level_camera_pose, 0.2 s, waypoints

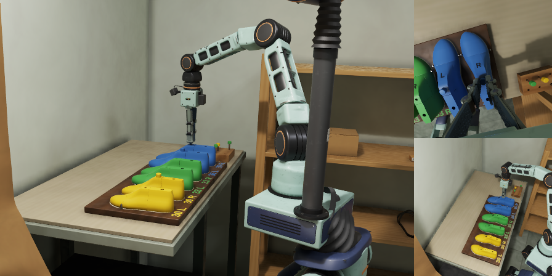R -48 373 1685, 1 100 2, 26 -2 97, 14. Base. Camera 507, 1 22 98, 100 -3 0
R488593671501600502526498597014 B500500500

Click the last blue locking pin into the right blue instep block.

R488597671501600501526499597000 B501499500
